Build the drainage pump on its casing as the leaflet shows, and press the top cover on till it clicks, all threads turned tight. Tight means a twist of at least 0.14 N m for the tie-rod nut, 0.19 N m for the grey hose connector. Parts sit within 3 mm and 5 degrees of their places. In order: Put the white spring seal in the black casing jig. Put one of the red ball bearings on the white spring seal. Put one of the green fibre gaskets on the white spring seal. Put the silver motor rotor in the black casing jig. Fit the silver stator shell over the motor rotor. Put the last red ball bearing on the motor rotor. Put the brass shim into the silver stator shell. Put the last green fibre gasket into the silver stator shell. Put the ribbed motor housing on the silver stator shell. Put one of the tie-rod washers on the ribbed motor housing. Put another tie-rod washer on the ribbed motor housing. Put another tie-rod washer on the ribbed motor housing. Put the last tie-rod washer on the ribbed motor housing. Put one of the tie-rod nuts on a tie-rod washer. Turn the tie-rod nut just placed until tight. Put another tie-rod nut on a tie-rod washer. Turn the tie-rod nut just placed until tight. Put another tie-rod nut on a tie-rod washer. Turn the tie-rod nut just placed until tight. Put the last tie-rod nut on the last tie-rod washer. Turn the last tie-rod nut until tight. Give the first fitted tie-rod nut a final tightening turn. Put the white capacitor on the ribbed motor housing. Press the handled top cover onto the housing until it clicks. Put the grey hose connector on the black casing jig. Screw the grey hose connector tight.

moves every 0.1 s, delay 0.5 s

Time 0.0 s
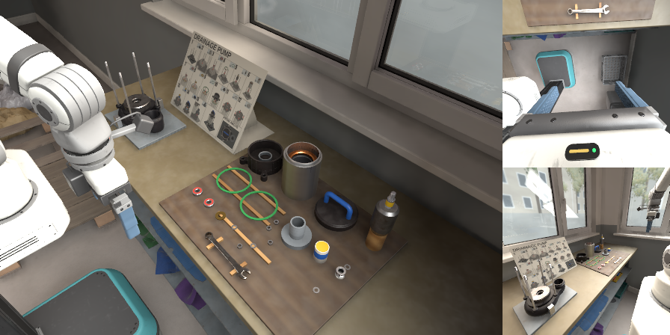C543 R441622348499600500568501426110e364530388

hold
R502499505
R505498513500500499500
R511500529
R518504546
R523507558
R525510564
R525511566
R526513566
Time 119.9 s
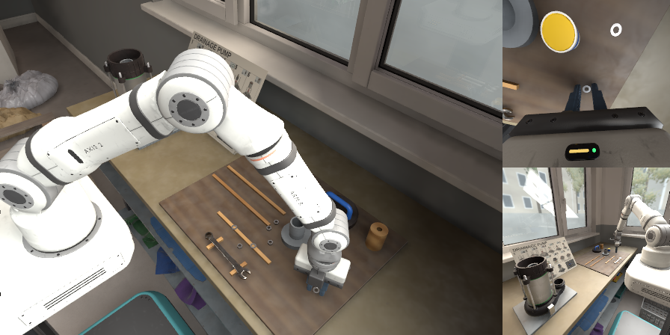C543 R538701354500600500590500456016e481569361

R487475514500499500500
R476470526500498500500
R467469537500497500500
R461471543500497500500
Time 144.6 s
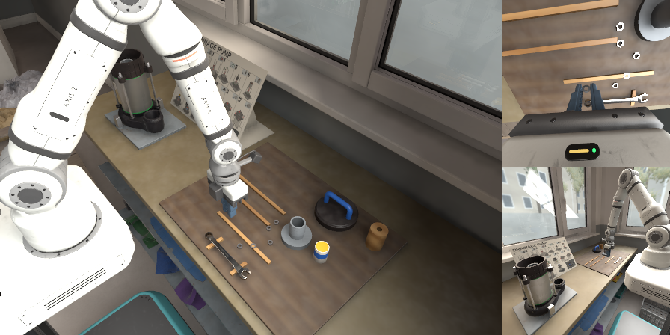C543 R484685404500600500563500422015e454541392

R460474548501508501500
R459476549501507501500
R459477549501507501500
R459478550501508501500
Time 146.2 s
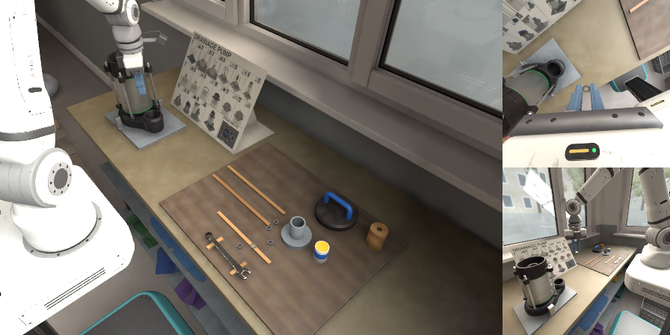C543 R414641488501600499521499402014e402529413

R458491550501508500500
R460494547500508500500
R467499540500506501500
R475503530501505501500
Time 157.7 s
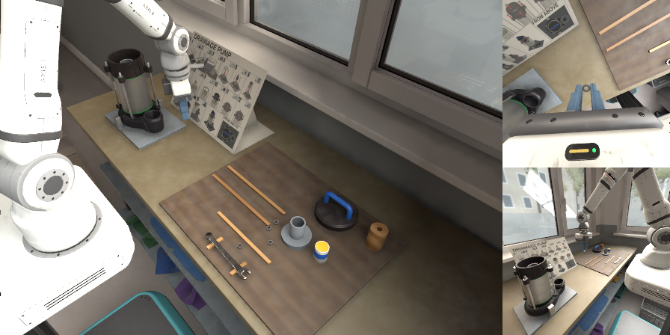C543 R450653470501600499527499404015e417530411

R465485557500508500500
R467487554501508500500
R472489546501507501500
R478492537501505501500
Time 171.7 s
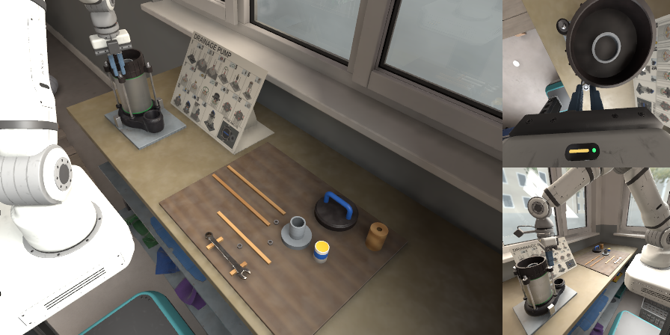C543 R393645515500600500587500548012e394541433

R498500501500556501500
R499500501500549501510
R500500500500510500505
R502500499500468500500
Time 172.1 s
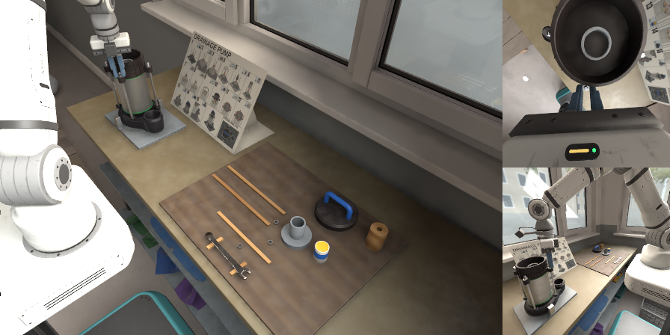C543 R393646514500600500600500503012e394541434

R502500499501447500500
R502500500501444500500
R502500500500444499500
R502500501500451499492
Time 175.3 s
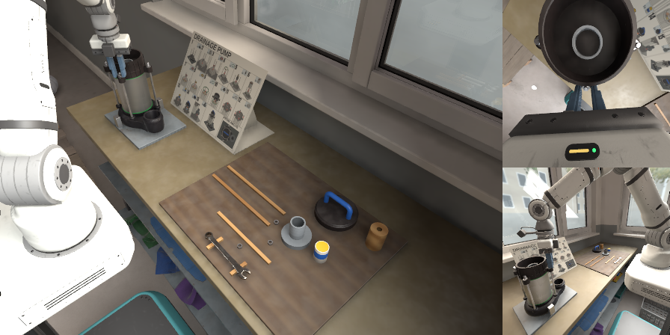C543 R393647515500600500599500517018e394541434

R498500501500557501500
R499500501500549501510
R500500500500510500505
R502500500500468500500
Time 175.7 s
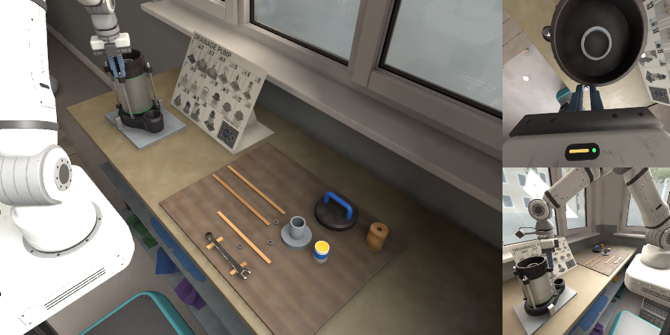C543 R393647514500600500600500503013e394541434

R502500500500447500500
R502500500501444500500
R502500500501444499500
R502500500500451499492
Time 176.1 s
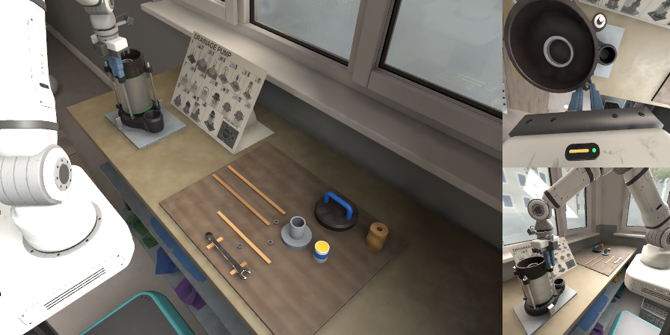C543 R392647515500600500586500450014e394541434

R500500500500490500500
R499500499500532500500
R498500499500552500500
R498500500499556501496
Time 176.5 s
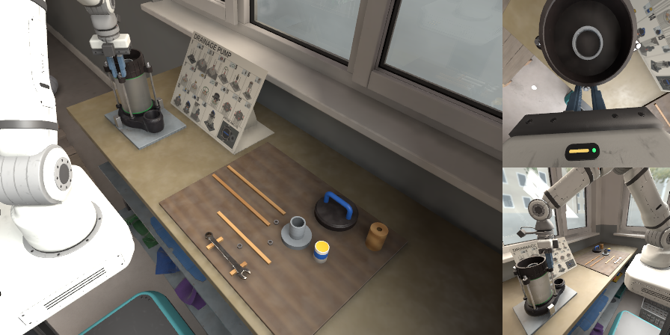C543 R393647515500600500596500527018e394541434

R498500500500557501500
R498500500500549501510
R500500500500510500505
R501500499500468500500
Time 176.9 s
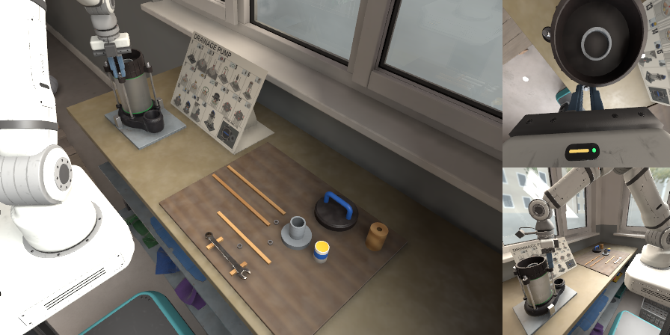C543 R393647515500600500600500503013e394541434

R502500499500448500500
R502499500500444500500
R502499500500443499500
R502500500500451499492
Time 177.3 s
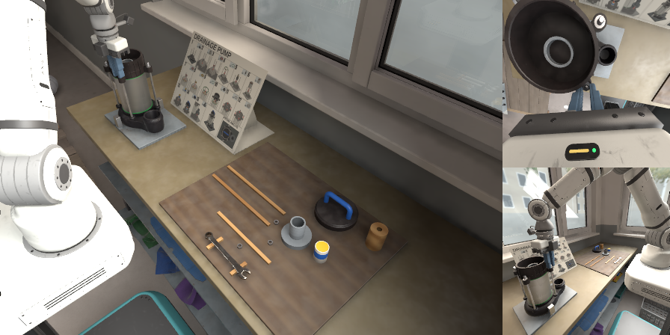C543 R392647515500600500584500445014e394541434

R500500500500490500500
R499500500500532501500
R498500500500552500500
R498500500500556500496
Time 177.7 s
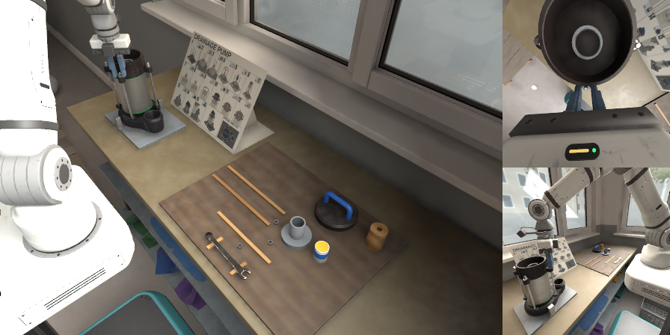C543 R393647515500600500599500517018e394541434

R498500501500557501500
R499500501500549501510
R500500500500510500505
R502500500500468500500
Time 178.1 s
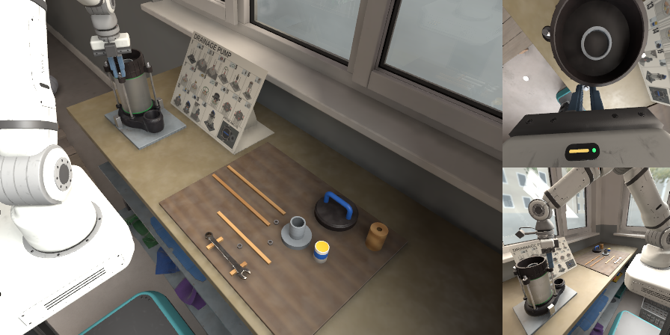C543 R393647514500600500600500503013e394541434

R502500500500447500500
R502500500501444500500
R502500500501444499500
R502500500500447499500
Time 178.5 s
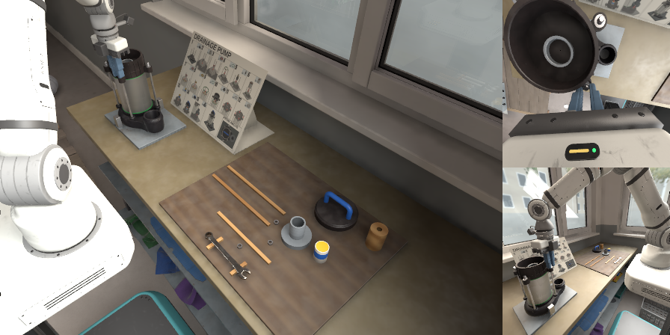C543 R392647515500600500586500450014e394541434

R501500500500467500500
R501500500500488500500
hold
hold
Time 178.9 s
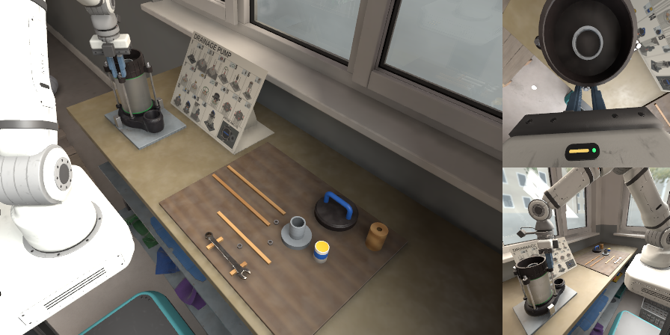C543 R393647515500600500596500527018e394541434

R498500500500523500492
R498500499500547500500
R498500499500556501500
R498499500500556501500
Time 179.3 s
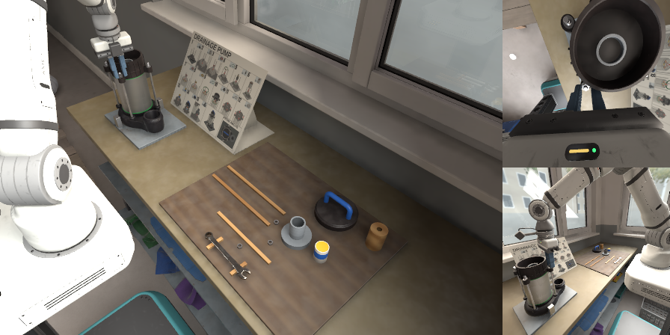C543 R393647515500600500584500554018e395541434

R498499500500556501500
R499499501500549500505
R500499500500510500500
R502499499500468500500
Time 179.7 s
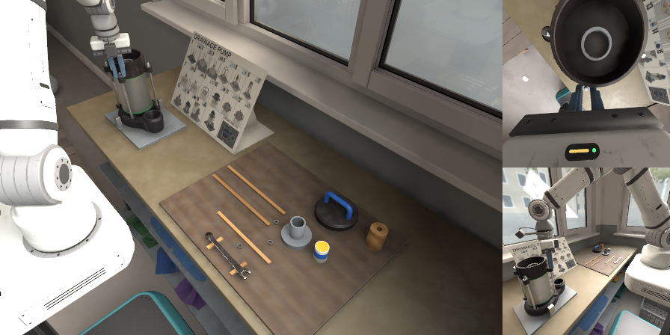C543 R393647514500600500599500513013e394541434

R502500499500448500500
R502500500500444500500
R502500500500444499500
R502500500500451499491
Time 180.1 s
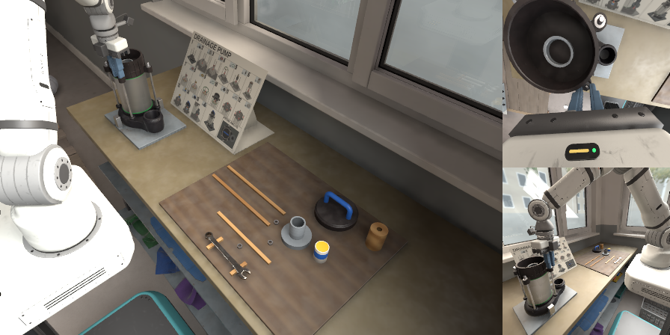C543 R392647515500600500587500450017e394541434

R500500500500490500500
R499500500500532500500
R498500500500552500500
R498500500500556501500
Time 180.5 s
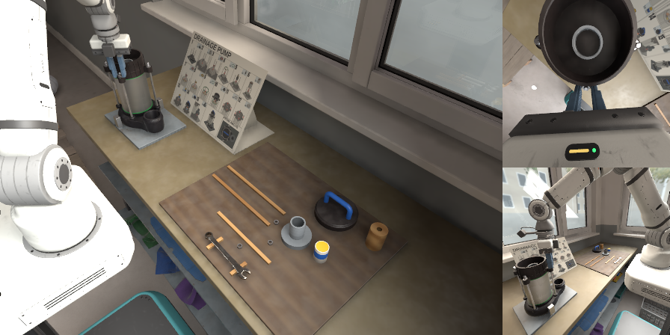C543 R393647515500600500596500527018e394541434

R498500501500556501500
R499500501500549500510
R500500501500510500505
R502500500500468500500
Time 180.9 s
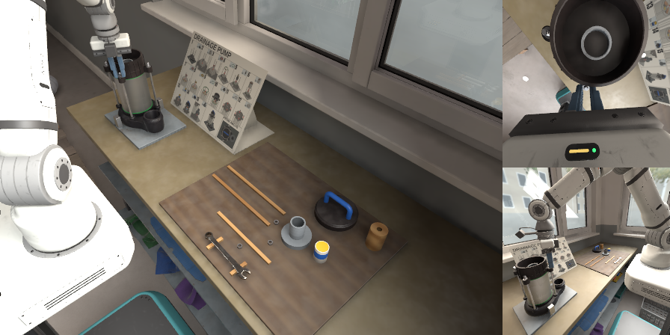C543 R393647514500600500600500503013e394541434

R502500499500448500500
R502500499500444500500
R502500500500444500500
R502500500500451500492
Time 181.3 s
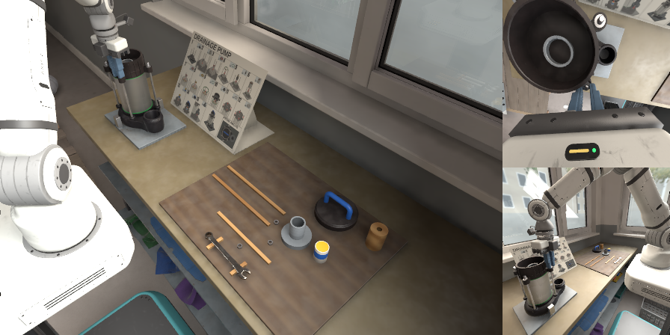C543 R392647515500600500587500450022e394541434

R500500500500490500500
R499500500500532500500
R498500500500552500500
R498500500500556500496
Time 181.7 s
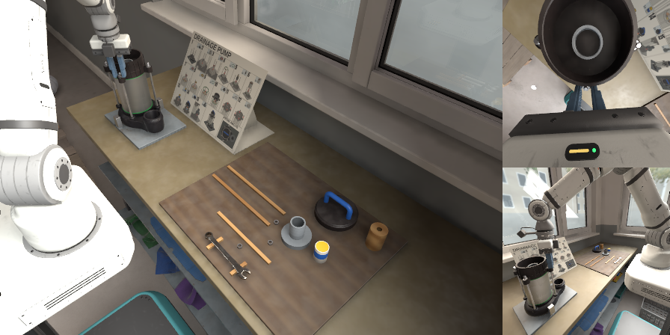C543 R393647514500600500599500517018e394541434

R498500500500557500500
R498500501500549500510
R500499500500510500505
R501499499500468500500
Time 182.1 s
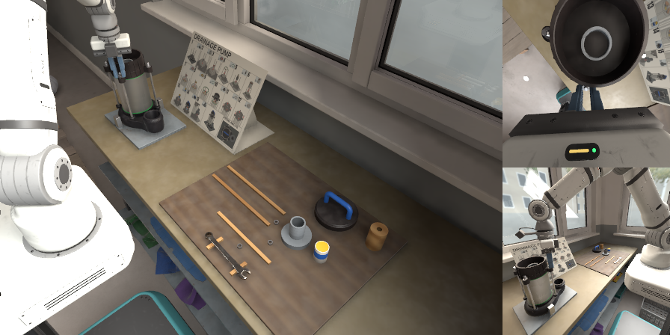C543 R393647514500600500599500514013e394541434

R502500499500447500500
R502500500500444500500
R502500500500444500500
R502500500500451500492
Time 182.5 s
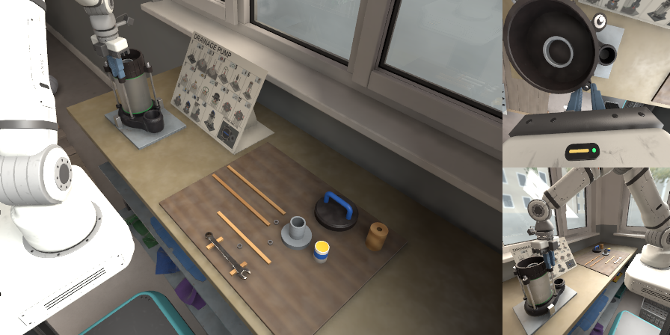C543 R392647515500600500584500445020e394541434

R501500500500490500500
R499500500500532500500
R498500500500552500500
R498500500500556500496
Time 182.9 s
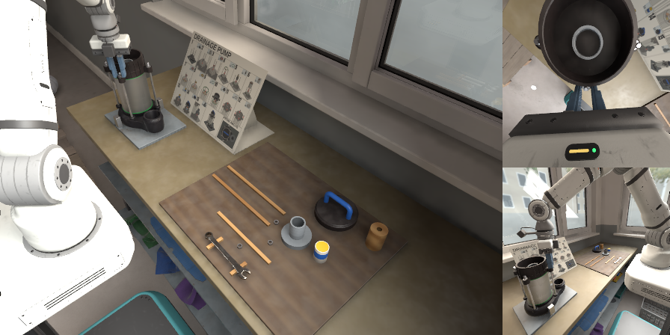C543 R393647515500600500599500517018e394541434

R498500501500557500500
R499500501500549501510
R500500500500510501505
R502500500500468500500
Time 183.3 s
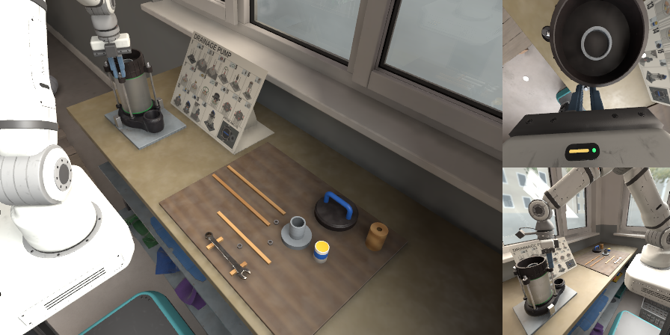C543 R393647514500600500600500503013e394541434

R502500499500447499500
R502500499500444499500
R502499500500444500500
R502499501500451500492
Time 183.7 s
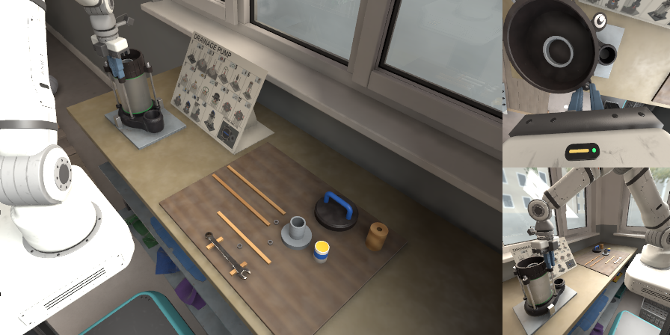C543 R392647515500600500584500445013e394541434

R500500500500490500500
R499500500500532500500
R498500500500552500500
R498500500500556500496
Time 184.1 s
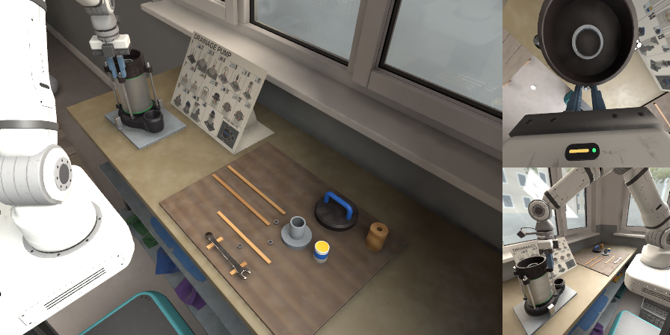C543 R393647514500600500596500527018e394541434

R498500500500556501500
R498500501500549501510
R500500500500510500505
R501500499500468500500
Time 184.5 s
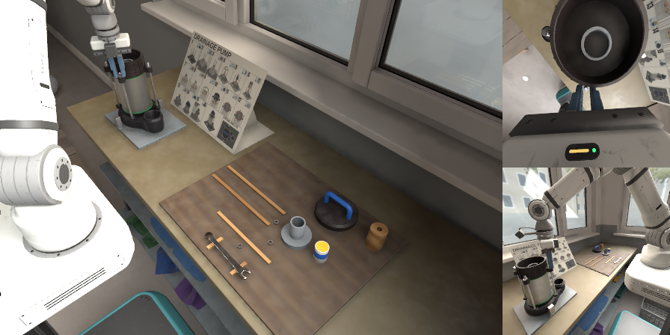C543 R393647514500600500599500514013e394541434

R502500499501448500500
R502500500501444500500
R502500500500444499500
R502500501500451499492
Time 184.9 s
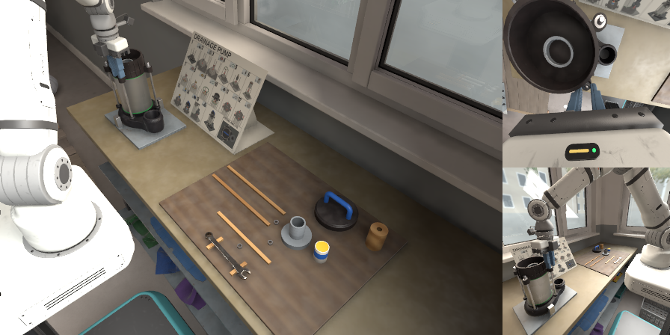C543 R392647515500600500584500445020e394541434

R501500500500490500500
R499500499500532500500
R498500499500552500500
R498500500500556501496
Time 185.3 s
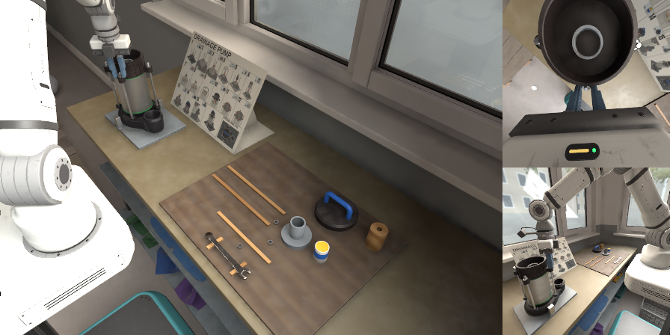C543 R393647514500600500599500517018e394541434

R498500500500557501500
R498500501500549501510
R500500500500510500505
R501500499500468500500
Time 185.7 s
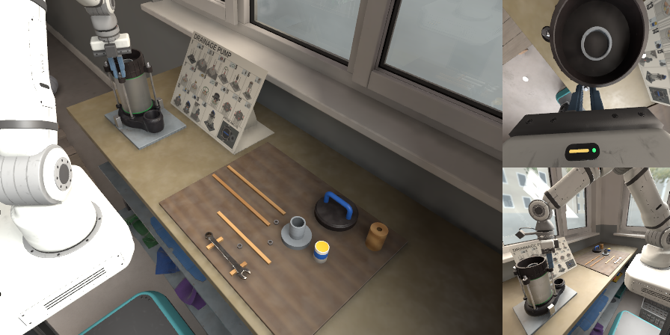C543 R393647515500600500599500514013e394541434

R502500499500447500500
R502499500500444500500
R502499500500444499500
R502500500500447499500
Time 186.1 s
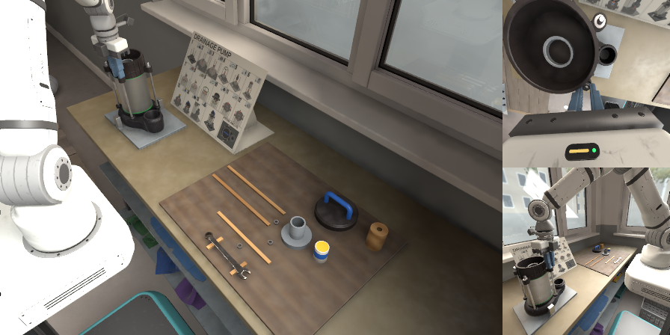C543 R392647515500600500584500445018e394541434

R501500500500467500500
R501500501500488500500
hold
R500500500
